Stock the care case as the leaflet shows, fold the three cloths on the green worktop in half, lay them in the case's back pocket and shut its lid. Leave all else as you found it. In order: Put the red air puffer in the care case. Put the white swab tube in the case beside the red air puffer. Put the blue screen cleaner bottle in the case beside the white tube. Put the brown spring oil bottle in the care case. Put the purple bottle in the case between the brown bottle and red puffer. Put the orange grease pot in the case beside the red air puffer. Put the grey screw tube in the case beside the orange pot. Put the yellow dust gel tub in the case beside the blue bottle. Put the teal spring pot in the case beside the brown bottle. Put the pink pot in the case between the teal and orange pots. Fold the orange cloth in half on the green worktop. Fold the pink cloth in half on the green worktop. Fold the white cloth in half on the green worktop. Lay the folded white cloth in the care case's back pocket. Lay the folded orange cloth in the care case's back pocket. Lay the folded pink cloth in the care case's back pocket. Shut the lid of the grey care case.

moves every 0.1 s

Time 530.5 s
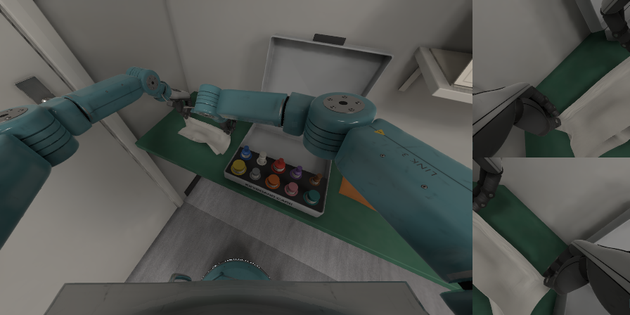C553 R493608365500600500545500589000t511541623i518550625m504551624e544547306 L448608388500600500455500411000t516459623i522447625m504449623e411550300

R505512509 L504511509
R505511509 L504511508
R505511508 L504510508
R505510507 L503509507
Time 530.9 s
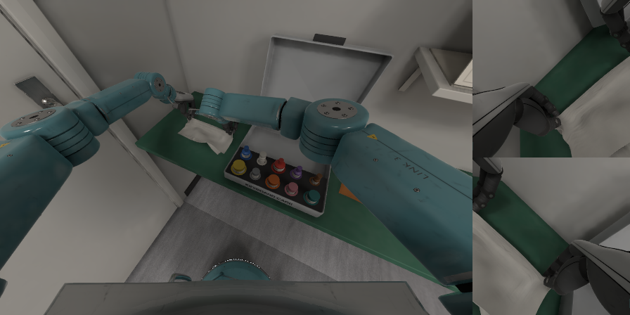C553 R494612369500600500545500589000t511541623i518550625m504551624e543549305 L450613391500600500455500411000t516459623i522447625m504449623e419552302

R504508505 L502507505
R502505504 L501504504
hold
hold
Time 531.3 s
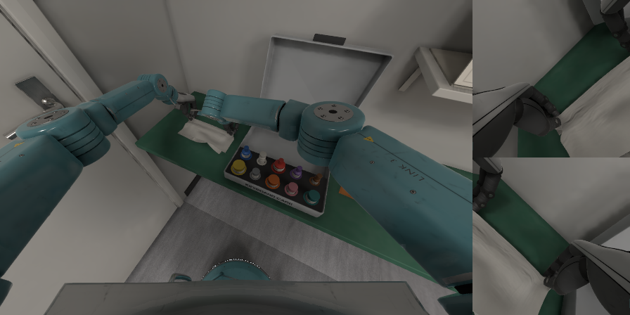C553 R495614370500600500545500589000t511541623i518550625m504551624e542551304 L451614393500600500455500411000t516459623i522447625m504449623e423553303

R501501500
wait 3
Rt505512496i502490496m501498499 Lt500487495i498510496m500500499
Rt504499499i503504499m500508500 Lt499501499i499497499m500490501
Rt503486501i502517501m500514500 Lt499514501i500486500m500485501
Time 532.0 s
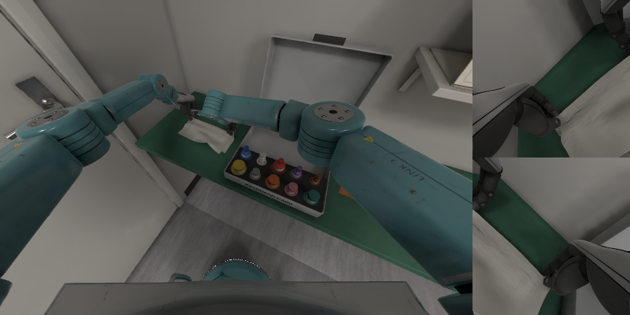C553 R495614370500600500545500589000t513540623i521552625m504556624e542551304 L450614393500600500455500411001t516460623i521445625m504444624e423553303

Rt503482501i501520500m500515500 Lt499518501i500483500m500484502
Rt501484502i500517500m500513501 L501500500t500516501m500488501
Rt500492501i500507500 Lt500508500i500494500
Rt500498500 Lt500502500
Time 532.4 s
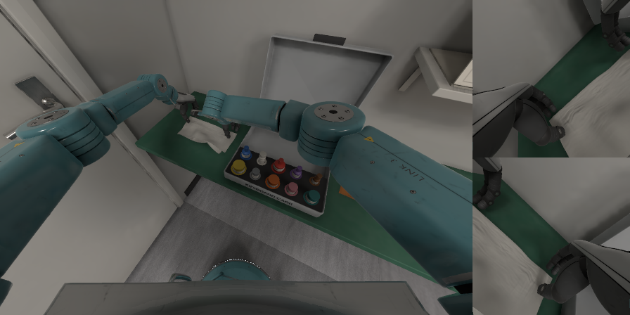C553 R495614370500600500545500589034t515522624i521571625m504571625e542551304 L450614393500600500455500411033t515477624i521429625m504429625e423553303

hold
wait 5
R500502500 L500502500
R500503501 L501503500500500499500
R501505502 L502505500
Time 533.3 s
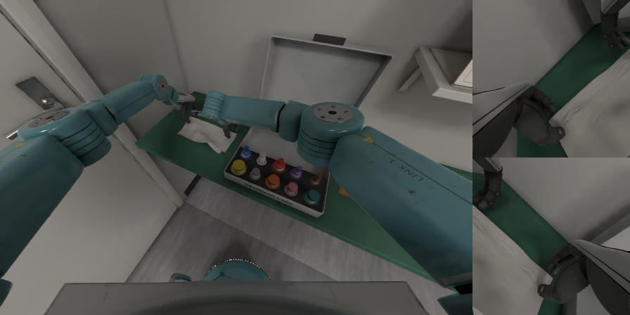C553 R495615370500600500545500589033t515523624i521571626m504571625e541551304 L451615393500600500455500411033t515477624i521429625m504429625e424554303

R501505502 L501505500501501500500
R501504502 L501504500501501500500
R500503501 L500503500
hold
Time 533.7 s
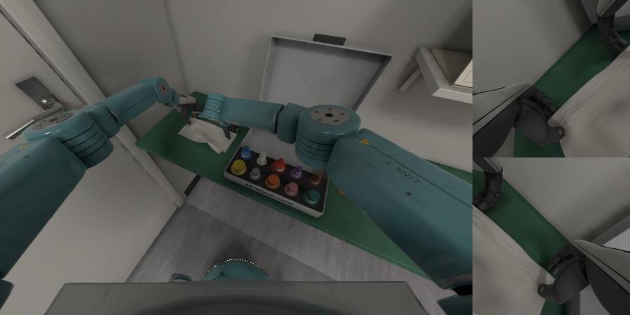C553 R496617371500600500545500589033t515523624i521571626m504571625e541552304 L451617393501600501454501411033t515477624i521429625m504429625e424555303

hold
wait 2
R501500501
hold
R500501500 L500501501
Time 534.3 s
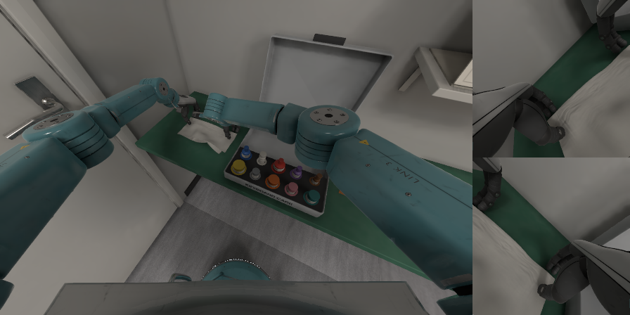C553 R496617371500600500545500589033t515523624i521571626m504571625e541552304 L451617393500600501454501411033t515477624i521429625m504429625e424555303

R500502500
R500502500 L501502500
R500502500
R499502500
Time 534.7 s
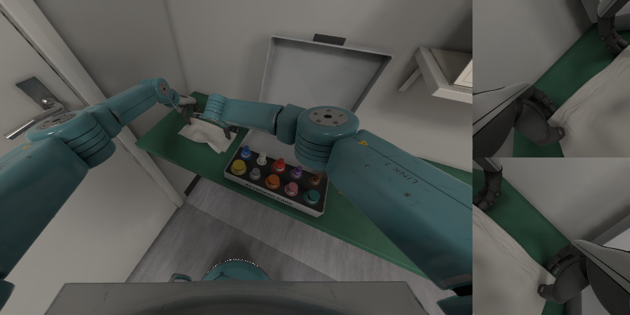C553 R496618371500600500545500589033t515523624i521571626m504571625e540552304 L451617393500600501454501411034t515477624i521429625m504429625e425555303

Rt500500501
R500502500
hold
Rt501499500
Rt501503500i500497500m500497500 Lt501497500i500502500m500502500
R500502500t500506500i500494500m500495500 Lt501495500i500504500m500505500
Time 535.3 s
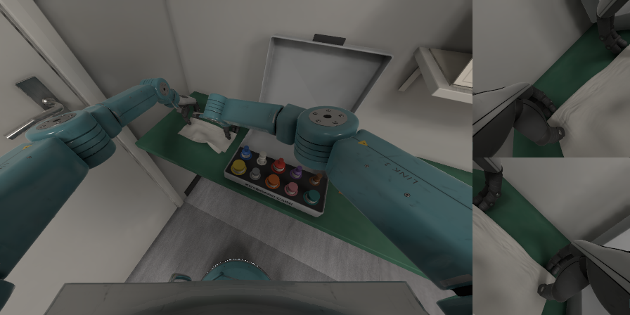C553 R496617371500600500545500589032t515523625i521570626m504571625e540552304 L451617393500600501454501411033t515477624i521429625m504429625e425555303

Rt500505500
Rt500506500i500495500m500495500 Lt500495500i500504500m500505500
R501501501t501506499i500497499m500499500 Lt500495500i500504500m500504500
Rt502514497i500492498m500497499 Lt500494500i500504500
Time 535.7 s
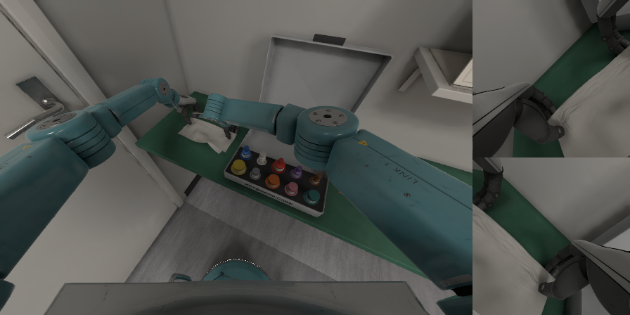C553 R496617371500600500545500589022t515527625i521564625m504565625e540552304 L451617393500600501454501411025t515475625i521435625m504435625e425555304

Rt502520494i500488496m501494498 L500501501t501494499i500501500
R500502500 Lt502485496i500506498m500504499
Rt500509497i500495498m500496499 Lt502478494i499511497m500506498
R500501500t500503499i499498500m500499500 Lt502483495
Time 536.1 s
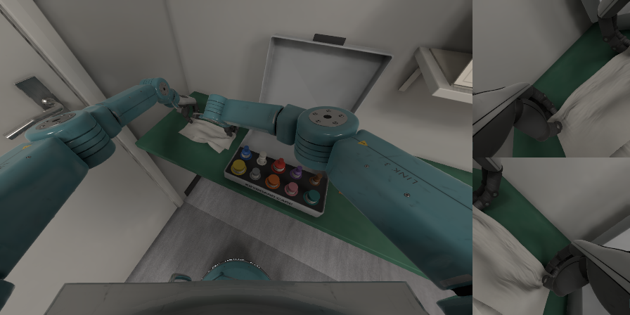C553 R496618371500600500545500589003t516540622i521557623m505559623e540553304 L451617393500600501454501411007t516463622i521442624m504440624e425555303

R500501500t500500501i500499501m500501501 Lt501492498i500505499
R500502500t499498501i500500501 Lt500499500i500502500
R500502500t499497501 Lt500501501i500500501m500500501
L500501500t499503501i500499500
Rt499496501 Lt499503501i500499500
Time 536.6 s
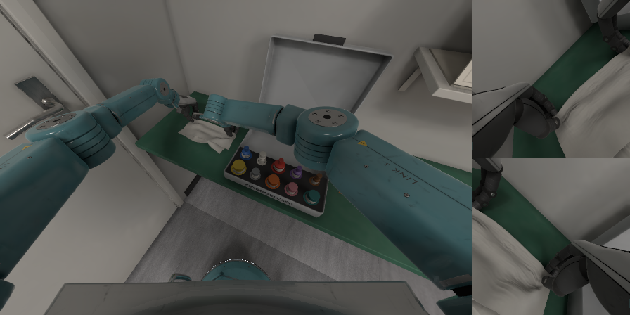C553 R496618371500600500545500589005t516539622i521558625m505560624e540553304 L451617393501600501454501411002t516460622i521443624m504442624e425555303

Ri500501500 L500501500t499504502i500499501
Rt499496502m500501501 L500502500i500499501
Rt499496502 Lt500503501i500499501m500500501
Lm500501501
hold
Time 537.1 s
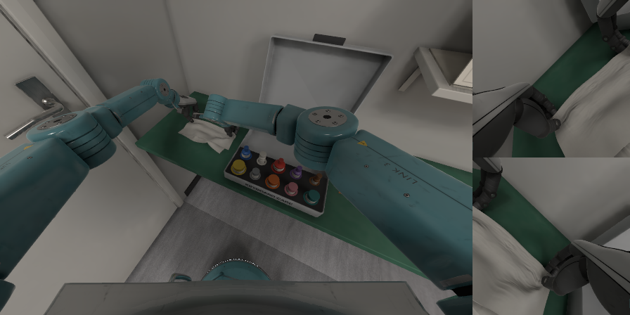C553 R496618371500600501545499589006t516539623i521559625m504561625e540553304 L451618393501600501454501411005t515462623i521441625m504443625e425555303

L499502500
hold
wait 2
R500501499 Lt499504501
hold
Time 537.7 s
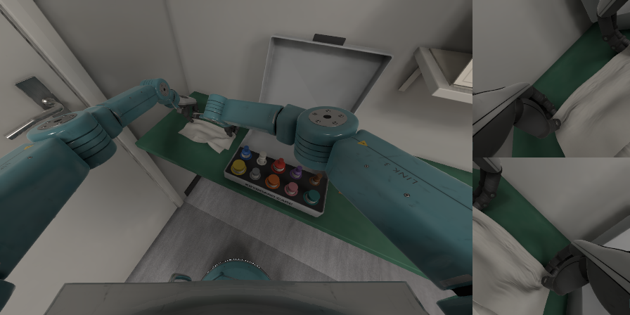C553 R496618371500600500545500589007t516538623i521559625m504561625e540553304 L451618393501600501454501411005t516462623i521441625m504443625e425555303

Rm500499500
R499502500
hold
hold
Rt500498500i500498500 Lt500502501i500501500
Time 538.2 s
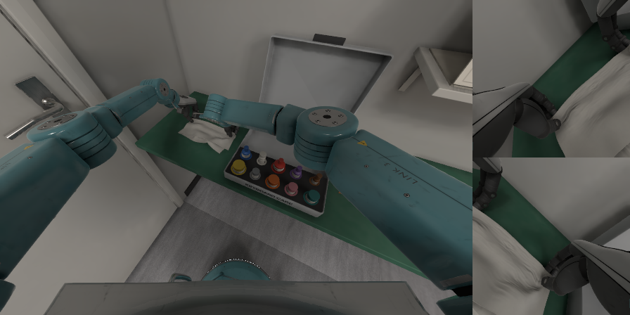C553 R496618371500600500545500589007t515538624i521559625m504560625e540552304 L451618393501600501454501411005t516462623i521441625m504443625e425555303

Rt501504498i500495499m500497499 Lt500496499i500505498m500502499
Rt501512496i499490497m500495498 Lt501489497i500509497m500505498
Rt502516494i499488496m500494498 Lt501484494i500512495m500506497
Rm500496498
Rt502515494m500496498 Lt501486494m501505498
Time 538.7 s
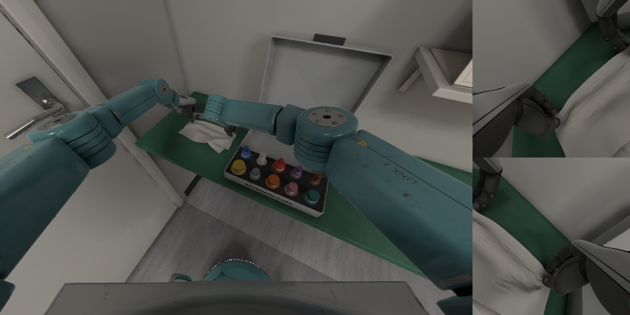C553 R496618371500600500545500589000t515541622i521556625m504556624e540553304 L451618393500600501454501411000t516458622i522445624m504447624e425555303

Ri499488495 Lt501486494
hold
Li499511496
Lt501485494
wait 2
R500500500 L500500500m500504498
R500499499 L500499500
R500497499t502515494 L500497500
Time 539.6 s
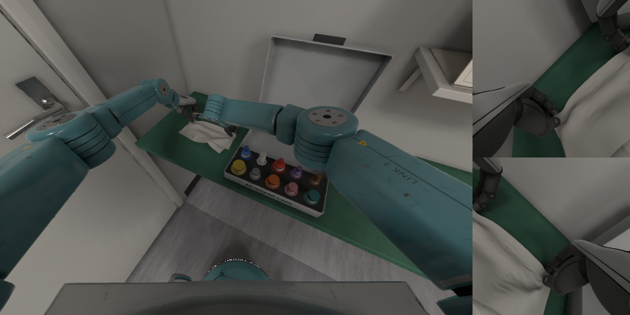C553 R496618371500600500545500589000t515541622i520556625m504556624e540552304 L451618393500600501454501411000t516458623i522445624m505447624e425555303

R500494499 L500494500i498512496
R500492500 L500492500
R500491499 L500491499m500504498
R500489498 L500489499t502484494i499512495
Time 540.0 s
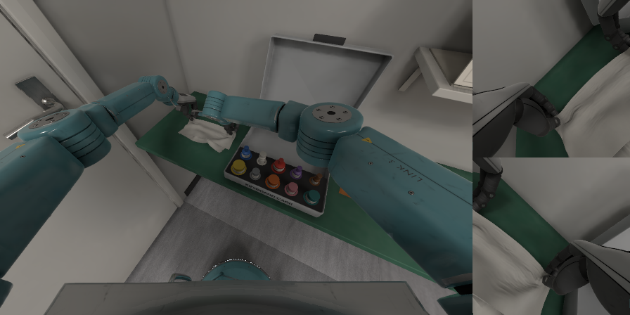C553 R496614371500600500545500589000t515541622i520556625m504556624e541551304 L451615393501600501454501411000t516459623i521445625m505448624e423554303

R500488498 L499487499
R499486499 L499486499
R499484498 L500484499499500500500m500504498
R499483497 L499482499t502484493
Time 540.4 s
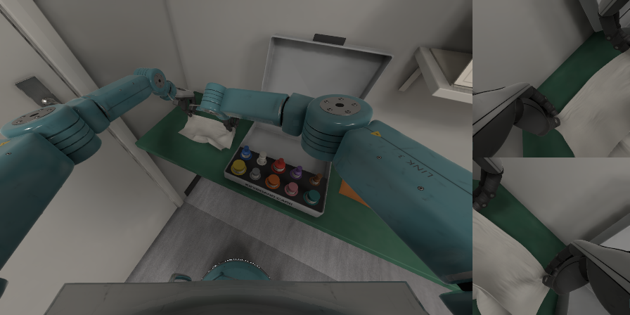C553 R495608370500600500545500589000t515541622i520556625m504556624e543547305 L451608392500600500454501411000t516458623i520445625m504448624e420551303

R500481498 L499481498i500513495
R498479497 L498480497
R498478496 L498478496
R498476496 L498476496m500505498
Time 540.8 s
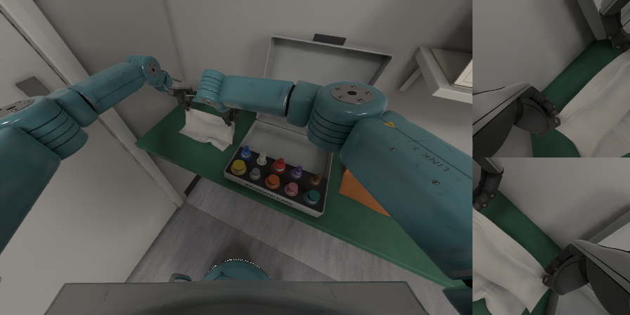C553 R495600368500600500545500589000t515541622i520556625m504556624e545542306 L450600391500600500454500411000t516458623i522445625m504448624e416547302

R498475497 L498474496t501483493
R498474496 L498474496
R498473496 L498473496e491484498
R500473495 L500473495
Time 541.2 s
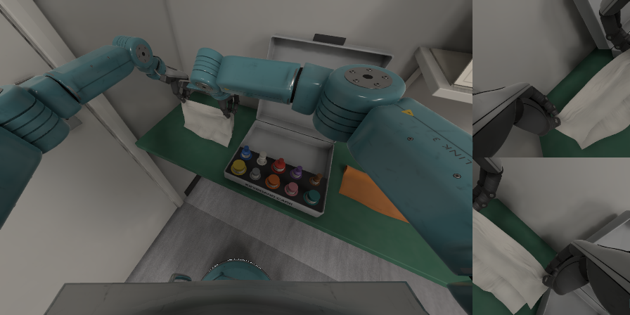C553 R494588367500600501545499589000t515541622i520556625m504556624e546536307 L449588389500600500455501411000t516458623i522445625m504449624e411541301

R503475493 L503474493
R509478491 L508478490500499500500
R515483488499499500500 L514483487
R519487487 L519488486
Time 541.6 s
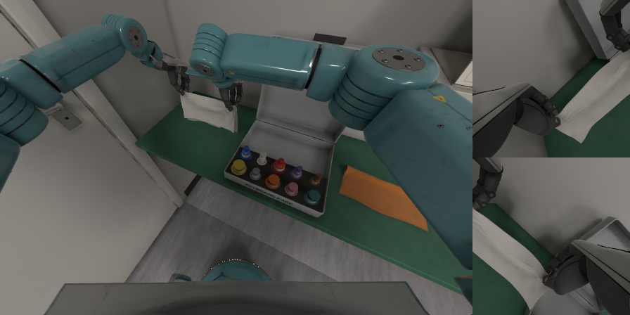C553 R497578363500600500545500589000t515541622i520556625m504556624e552531308 L453578385500600501455501411000t516458623i522445625m504449624e408536300

R521490487 L521490485499499500500
R522492486500500500500 L521492485
R523493486500499500500 L522493485
R523494487e529501498 L523494486
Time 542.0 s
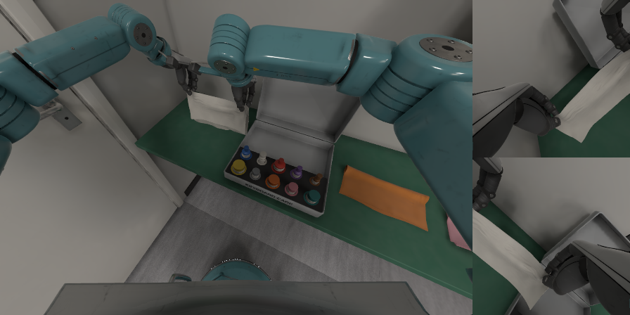C553 R507575357500600501544499590000t515541622i520556625m504556624e565528308 L462575379500600500456500410000t516458623i522445625m504449624e408534300

R524495487 L524495486
R524497487 L524496487
R524498487 L524497487500499500500e506494502
R524499488 L524499487e507494503
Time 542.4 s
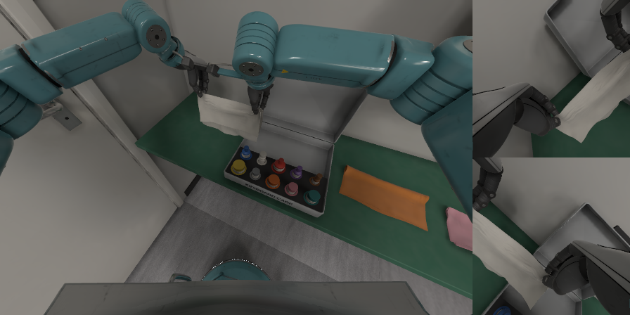C553 R517573351500600501543500590000t515541622i520556625m504556624e577529306 L472573373500600500457500410000t516458623i522445625m504449624e410532301

R524500488 L524500488e508496503
R525500488e525495492 L525501488
R525500488e525489490 L525500488
R525500488e526492489 L525500488
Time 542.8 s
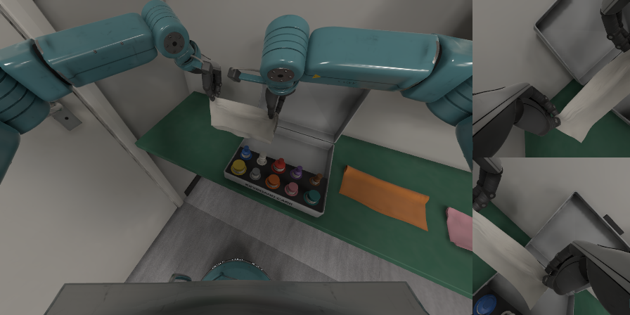C553 R528573346500600501543499590000t515541622i520556625m504556624e588527303 L483573368500600500457500410000t516458623i522445625m504449624e414531302

R524500488 L524500488
R525501489 L525501488
R525500489 L525500488
R525500488 L525500488
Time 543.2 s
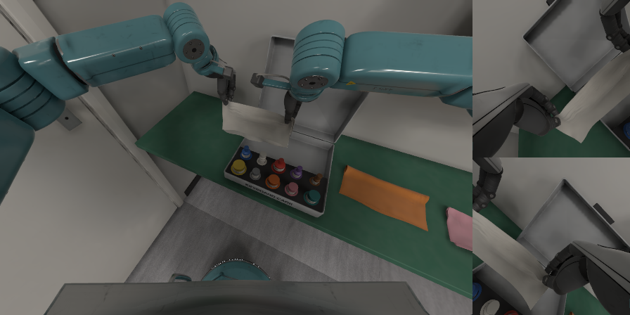C553 R539573341500600501543500590000t515541622i520556625m504556624e599526298 L494573362500600500457500410000t516458623i522445625m504449624e420530304

R524500488 L525500488
R524501488 L524500488
R524501488 L523500489
R523500489 L523500489e517496503
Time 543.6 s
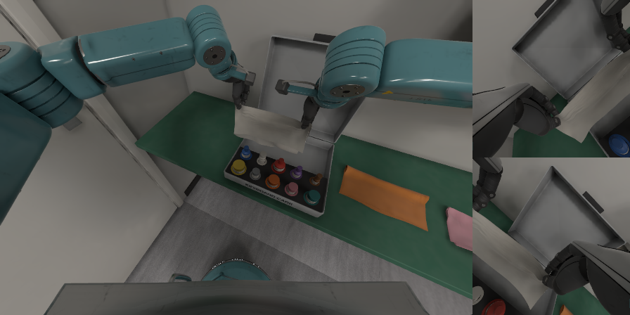C553 R549573336500600500543500590000t515541622i520556625m504556624e609527291 L504573357500600500457500410000t516458623i522445625m504449624e426530306

R521500490 L521500490e515496502
R519500491 L519500491e514498502
R517501492 L517501492e512499501
R515501493 L516501493
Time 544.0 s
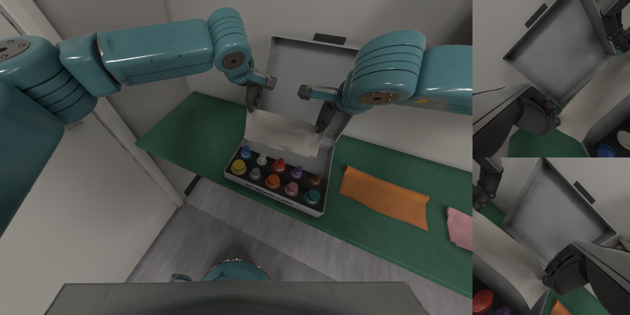C553 R558573332500600500543500590000t515541622i520556625m504556624e616528284 L513573353500600500457500410000t516458623i522445625m504449624e433529307

R514500493 L514500493
R512500494 L512501494
R510500496 L510501495
R508500496 L508500496
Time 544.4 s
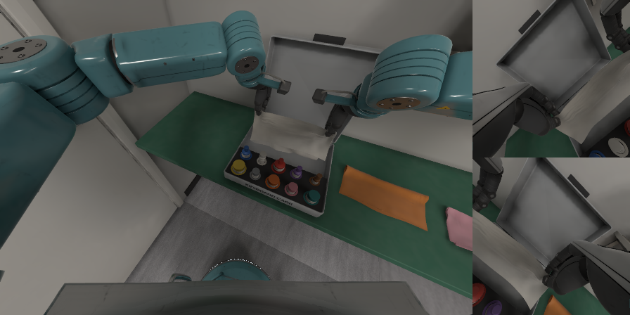C553 R563573329500600500544500590000t515541622i520556625m504556624e621529279 L518574351500600500457500410000t516458623i522445625m504449624e437529307

R506500497 L506500497
R505500498 L505500498
R504500499 L503500498
R502500499
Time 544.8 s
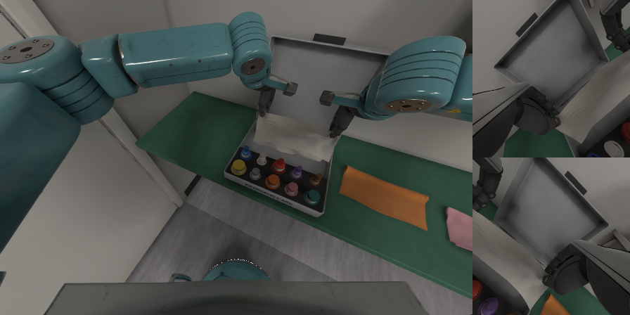C553 R565573328500600500544500590000t515541622i520556625m504556624e622529277 L520574350500600500457500410000t516458623i522445625m504449624e439529307

hold
hold
hold
hold
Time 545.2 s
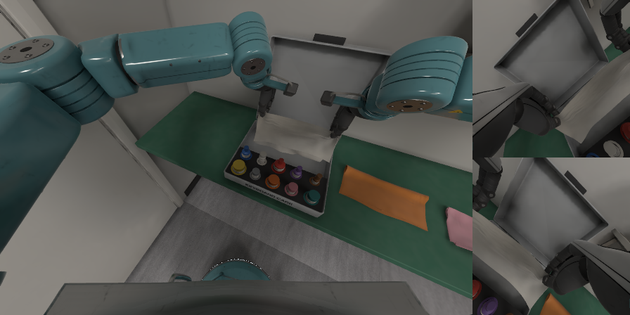C553 R566573328500600500544500590000t515541622i520556625m504556624e622529277 L521573350500600500457500410000t516458623i522445625m504449624e439529307

hold
hold
hold
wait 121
R500503500 L500502500
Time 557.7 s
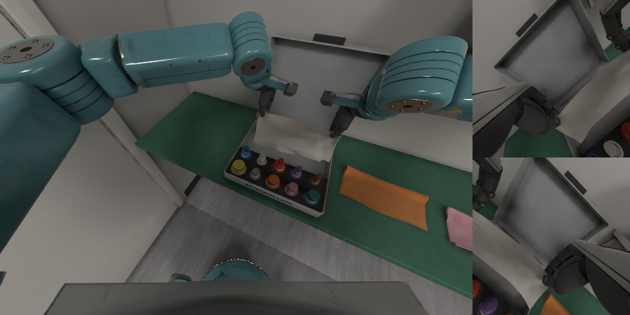C553 R566574328500600500544500590000t515541622i520556625m504556624e622529277 L520573350500600500457500410000t516458623i522445625m504449624e439529307

R500506500 L500504500
R500509501 L500507501
R500512501 L500509501
R500513501 L500510500
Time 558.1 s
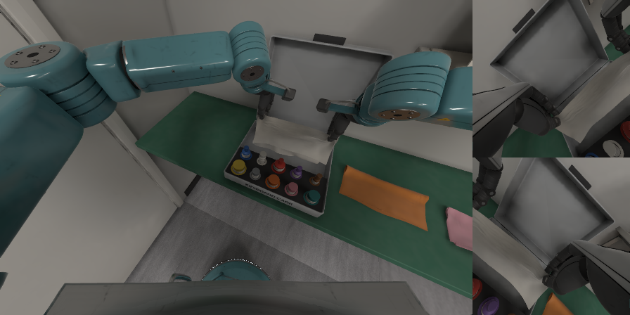C553 R566578328500600500544500590000t515541622i520556625m504556624e622531277 L520577350500600500457500410000t516458623i522445625m504449624e439530307

R500514501 L500511500
R500514502 L500511500
R500514502 L500511501
R500514501 L500511501
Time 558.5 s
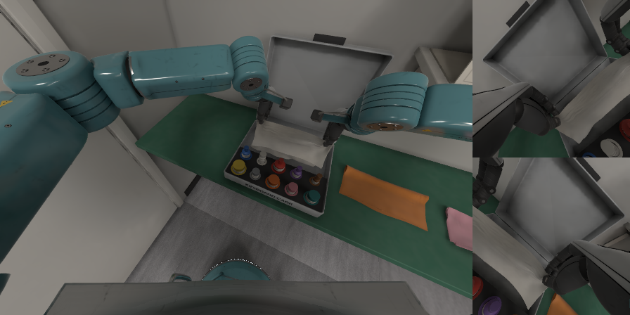C553 R566584329500600500544500590000t515541622i520556625m504556624e622533277 L520582350500600500457500410000t516458623i522445625m504449624e439533307

R500514501 L500511500
R500513501 L500510500
R500511501 L500508500500501500500e499501500
R500508501 L500505500
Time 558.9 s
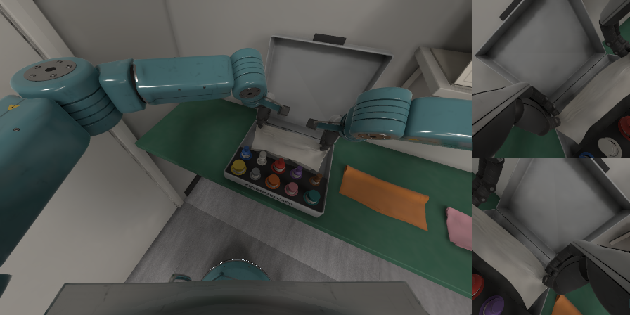C553 R566589329500600500544500590000t515541622i520556625m504556624e622536277 L520585350500600500456500410000t516458623i522445625m504449624e439535307

R500505501500499500500 L499503500
hold
R500501500
hold
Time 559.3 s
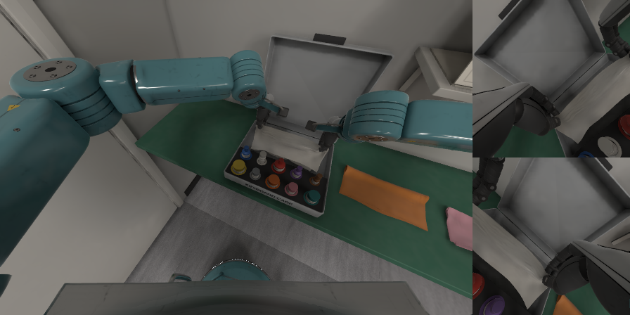C553 R566590330500600500543500590000t515541622i520556625m504556624e622536277 L520586350500600500456500410000t516458623i522445625m504449624e439535307

hold
hold
hold
hold
R500499499
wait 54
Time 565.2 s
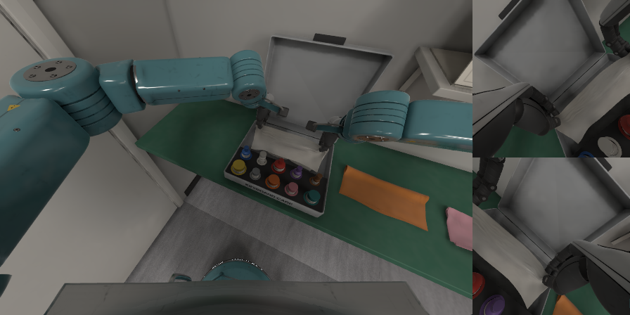C553 R566590329500600500543500590000t515541622i520556625m504556624e622536277 L520586350500600500456500410000t516458623i522445625m504449624e439535307

R500502501 L501502501
R501504502 L502505503
R502507503 L502509504501500500500
R502509503 L503511505
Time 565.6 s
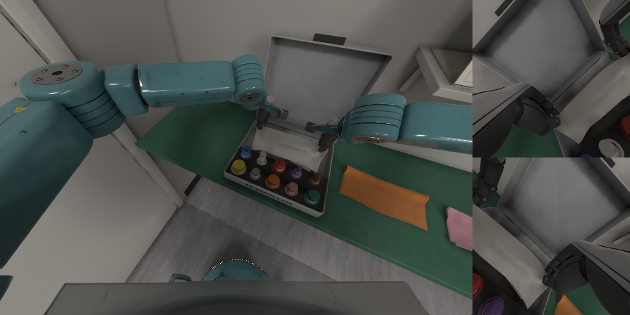C553 R566592330500600500543500590000t515541622i520556625m504556624e622537277 L521589351500600501456501410000t516458623i522445625m504449624e440536307

R502511503501501500500 L503512506501499499500
R502511504 L503512506
R502510504501500499500 L503511506501500499500
R502510505 L503511507502500499500
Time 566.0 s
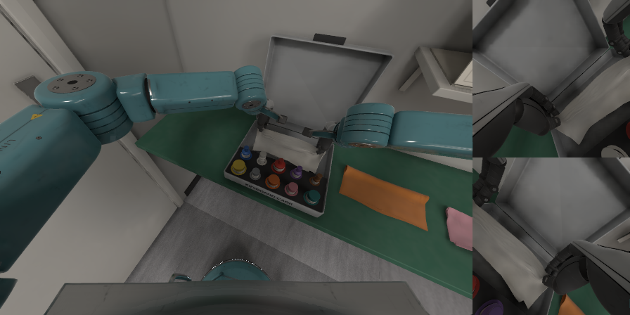C553 R567597332501600501543499590000t515541622i520556625m504556624e622539278 L522594354501600502457502410000t516458623i522445625m504449624e441540307

R502510505501500499500e499501502 L504511507
R503510505502500499500e499501501 L504511508502500499500
R503509506 L504511508502500499500
R503509506502500500500 L503510507502500499500
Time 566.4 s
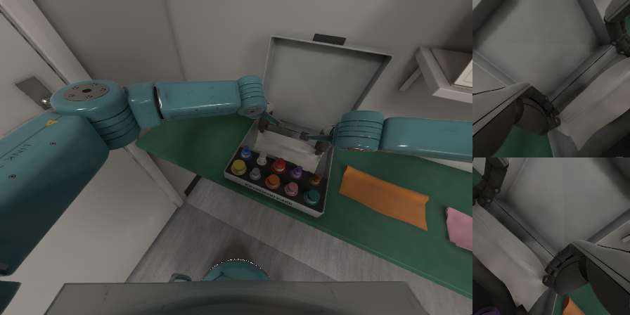C553 R568601335502600503543496590000t515541622i520556625m504556624e621540278 L524598358502600505457505410000t516458623i522445625m504449624e444543307

R503509506502500499500 L503510507502500499500
R503509506502500499500 L504510508502500499500
R502509506502500499500 L504510508502500499500
R503509506502500499500 L504511508502500499500
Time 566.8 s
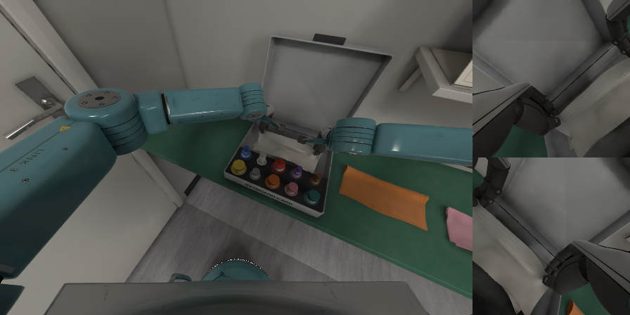C553 R569605337503600506543493590000t515541622i520556625m504556624e621542279 L526603361504600507457508410000t516458623i522445625m504449624e446546307

R503509506502500499500 L504511508502500499500
R503509506502500499500 L504510508502500499500
R503509507502500499500 L504509508
R503509507502500499500 L503510508502500500500
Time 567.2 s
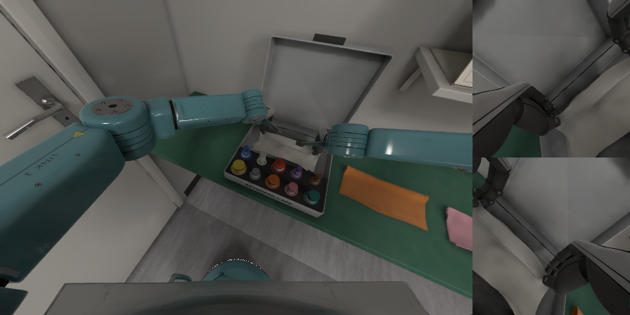C553 R571609340505599509543490590000t515541622i520556625m504556624e620544279 L527607365505599509457510410000t516458623i522445625m504449624e449549306

R503508506502500500500 L504510508502500499500
R504508506502500500500 L504510508502500499500e508512497
R504508506502500499500 L504510508
R503507506 L503509507501500499500
